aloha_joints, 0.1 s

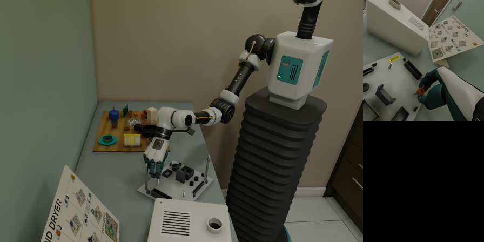R joints 31 5 77 17 -72 -19, 607 -237 59, 2 0 -100, 95 31 2, 11, tips 15 34 124, 23 61 125, 6 59 125, -10 43 56, -22 42 51. Torso joints 433. Base. Camera 1253 315 761, -71 -51 -48, -62 78 8
[0.550, 0.091, 1.338, 0.290, -1.253, -0.339, 0.12, 0.015, 0.034, 0.124, 0.023, 0.061, 0.125, 0.006, 0.059, 0.125, -0.010, 0.043, 0.056, -0.022, 0.042, 0.051, 0.433, 0.000, 0.000, 0.000]

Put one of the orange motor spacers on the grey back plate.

[0.552, 0.087, 1.329, 0.284, -1.250, -0.341, 0.00, 0.015, 0.050, 0.119, 0.022, 0.054, 0.122, 0.006, 0.051, 0.121, -0.010, 0.043, 0.056, -0.021, 0.041, 0.051, 0.433, 0.000, 0.000, 0.000]
